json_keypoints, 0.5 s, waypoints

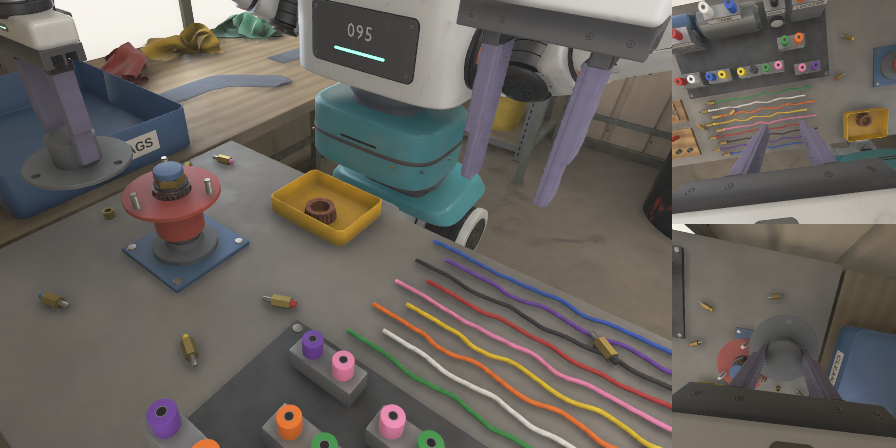R 548 -168 1035, 1 0 -100, 5 -100 0, 60. L 380 339 1118, 0 0 -100, 0 -100 0, 56. Base. Camera 740 432 1326, -62 -49 -62, -63 77 2
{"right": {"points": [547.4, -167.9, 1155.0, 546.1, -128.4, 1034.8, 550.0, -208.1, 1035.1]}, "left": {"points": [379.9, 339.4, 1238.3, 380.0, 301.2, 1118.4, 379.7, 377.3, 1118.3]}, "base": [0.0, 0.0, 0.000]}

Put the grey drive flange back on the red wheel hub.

{"right": {"points": [475.9, -86.8, 1163.0, 474.6, -52.0, 1043.0, 477.8, -121.6, 1043.0]}, "left": {"points": [379.2, 339.3, 1238.5, 379.4, 301.1, 1118.6, 379.2, 377.2, 1118.5]}, "base": [-0.2, 0.0, 0.000]}
